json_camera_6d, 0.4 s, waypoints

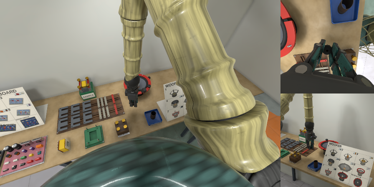R -46 66 838, 0 61 79, -11 79 -61, 23. Base. Head -19 52. Camera 849, 0 -62 -79
{"arm": {"position": [-0.046, 0.066, 0.838], "rotation": [0.994, 0.089, -0.066, -0.111, 0.786, -0.608], "gripper": 0.023}, "base": [0.000, 0.000, 0.000], "head": [-0.334, 0.908]}

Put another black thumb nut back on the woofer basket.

{"arm": {"position": [-0.061, 0.005, 0.863], "rotation": [0.866, -0.394, 0.307, 0.500, 0.689, -0.525], "gripper": 0.018}, "base": [0.000, 0.000, 0.000], "head": [-0.334, 0.908]}
